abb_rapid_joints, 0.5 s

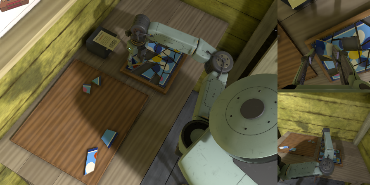R joints 70 101 -79 98 -77 99 39, 703 -175 72, 0 1 -100, -16 -99 -1, 51. Torso joints 561. Base. Camera 172 477 1267, 29 -39 -87, -70 -71 9
MoveAbsJ [70.4,100.6,-79.1,97.7,-77.3,98.9,38.5], vmax, fine, tool0;
g_MoveTo 51.0;
Set_torso [561.5];
Set_base [0.0,0.0,0.0];

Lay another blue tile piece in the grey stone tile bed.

MoveAbsJ [76.0,99.9,-81.4,90.7,-79.9,98.8,1.2], vmax, fine, tool0;
g_MoveTo 46.3;
Set_torso [563.2];
Set_base [0.0,-0.1,0.0];
